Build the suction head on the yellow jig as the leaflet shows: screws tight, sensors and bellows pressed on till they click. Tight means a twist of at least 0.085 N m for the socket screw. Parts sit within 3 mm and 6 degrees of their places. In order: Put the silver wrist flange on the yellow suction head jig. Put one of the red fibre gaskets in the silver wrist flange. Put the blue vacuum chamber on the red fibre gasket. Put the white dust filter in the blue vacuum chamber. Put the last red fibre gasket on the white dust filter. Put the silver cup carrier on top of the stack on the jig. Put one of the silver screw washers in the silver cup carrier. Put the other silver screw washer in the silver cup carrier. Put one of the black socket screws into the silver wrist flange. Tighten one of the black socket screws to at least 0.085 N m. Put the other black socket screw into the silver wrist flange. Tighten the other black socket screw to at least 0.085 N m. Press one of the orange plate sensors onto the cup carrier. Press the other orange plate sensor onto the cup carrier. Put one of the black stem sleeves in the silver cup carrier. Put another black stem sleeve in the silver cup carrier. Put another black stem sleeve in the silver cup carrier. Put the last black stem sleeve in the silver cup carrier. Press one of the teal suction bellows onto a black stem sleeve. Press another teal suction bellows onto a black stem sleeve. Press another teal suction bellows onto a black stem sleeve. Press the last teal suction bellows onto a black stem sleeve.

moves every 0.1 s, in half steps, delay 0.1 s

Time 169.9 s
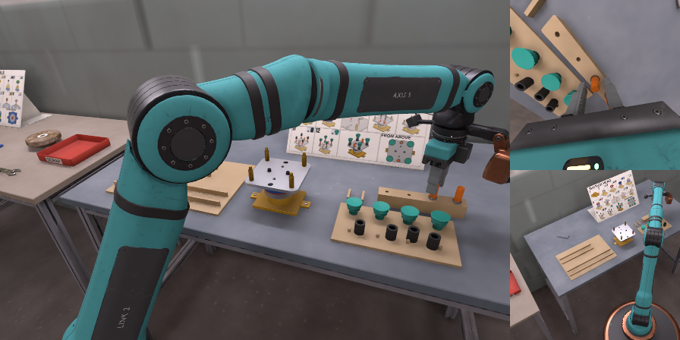C531 R596611398500600500573500568032

hold
hold
hold
R497498501500500500468
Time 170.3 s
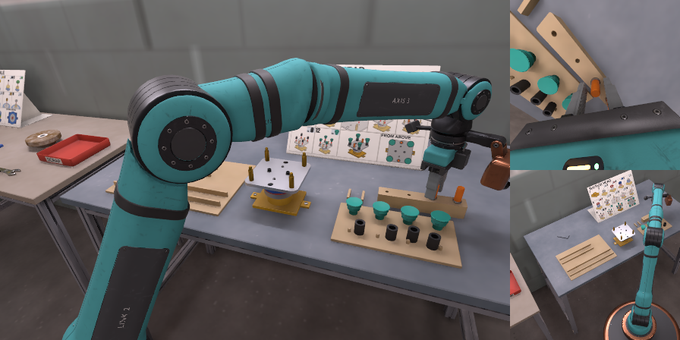C531 R596613398500600500573500568032

hold
hold
R498496499
R498492499
R498474499
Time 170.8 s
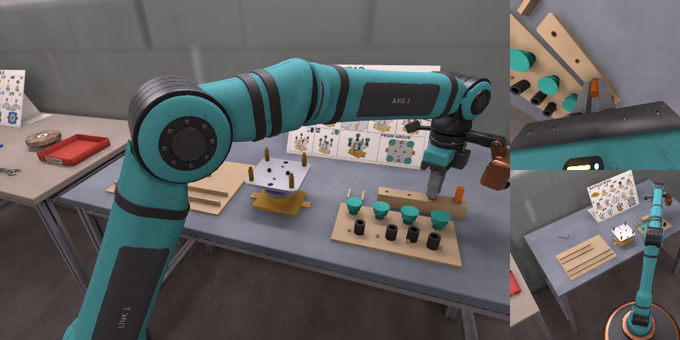C531 R596613398500600500573500568014

R497454501
R491438499
R481432500
R452430501
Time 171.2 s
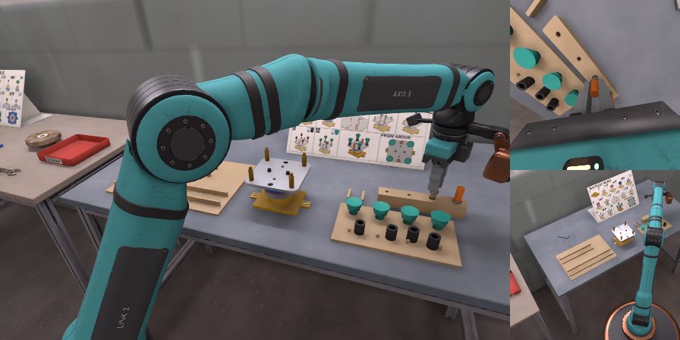C531 R596608398500600500573500568014

R420430505
R383430508
R359434507
R347440509
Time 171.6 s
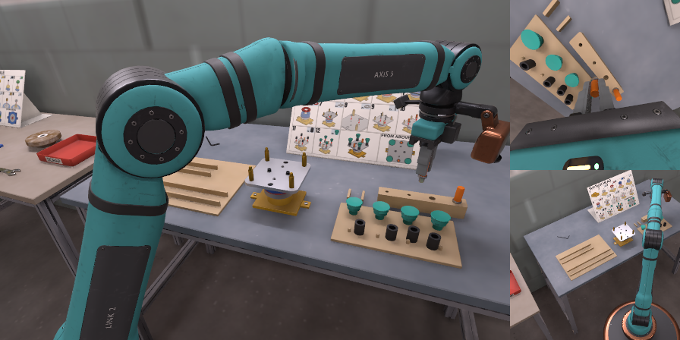C531 R585596399500600500573500568014

R342446508
R340450507
R338454508
R335458509
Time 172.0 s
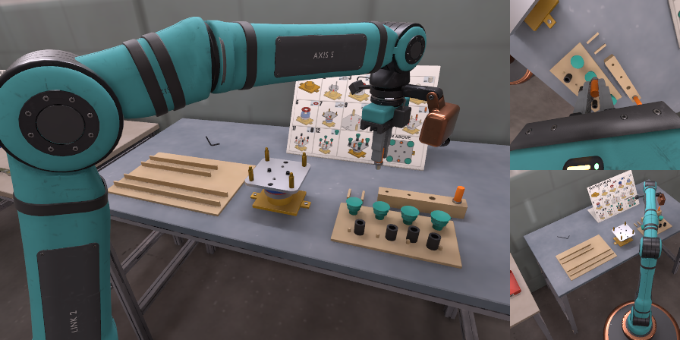C531 R559587401500600500573500568014

R335460509
R335464509
R336470507
R342482508
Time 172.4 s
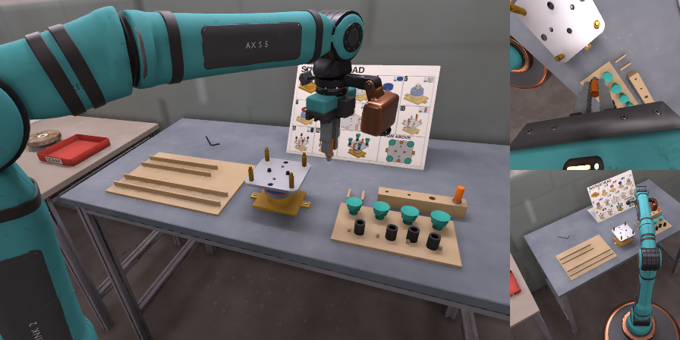C531 R531581402500600500573500568014

R354494509
R385510507
R418528503
R454550502
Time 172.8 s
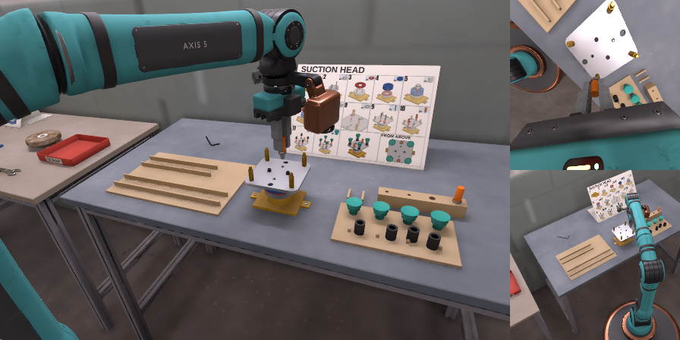C531 R506579404501600500573500568014

R480568502
R493564500
R498550499
R498528499
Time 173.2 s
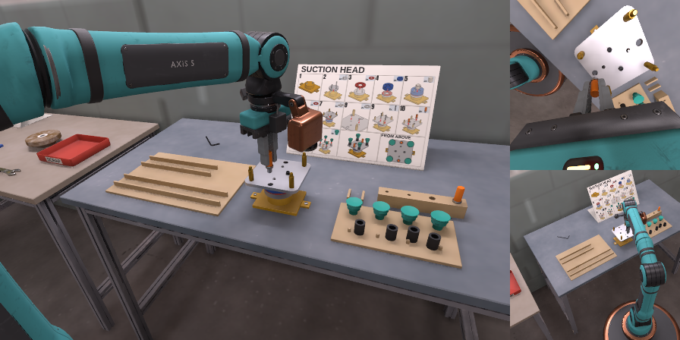C531 R501589404500600500573501568014

R498516499
R498508499
hold
hold
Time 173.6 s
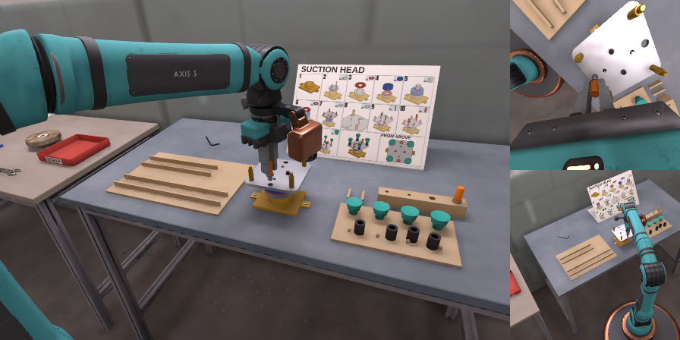C531 R501594404500600500573500568014

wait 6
R499498497
hold
hold
hold
R498504499
R498512499
